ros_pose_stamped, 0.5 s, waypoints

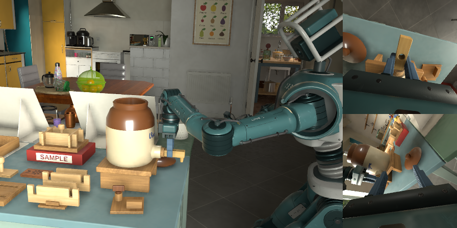R 443 -32 132, 85 47 -24, 18 -69 -71, 65. L 501 224 130, -2 0 -100, -25 97 0, 23. Camera 99 1275 569, 35 -90 -25, -93 -37 4
right_pose: {position: {x: 0.4426, y: -0.0322, z: 0.1323}, orientation: {x: -0.779, y: 0.123, z: -0.486, w: 0.377}}
right_gripper: {position: 0.0646}
left_pose: {position: {x: 0.5011, y: 0.2243, z: 0.1295}, orientation: {x: 0.124, y: -0.992, z: 0.000, w: 0.009}}
left_gripper: {position: 0.0231}

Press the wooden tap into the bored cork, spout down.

right_pose: {position: {x: 0.4424, y: -0.0322, z: 0.1323}, orientation: {x: -0.779, y: 0.123, z: -0.486, w: 0.377}}
left_pose: {position: {x: 0.5011, y: 0.2244, z: 0.1295}, orientation: {x: 0.124, y: -0.992, z: 0.000, w: 0.009}}
left_gripper: {position: 0.0361}
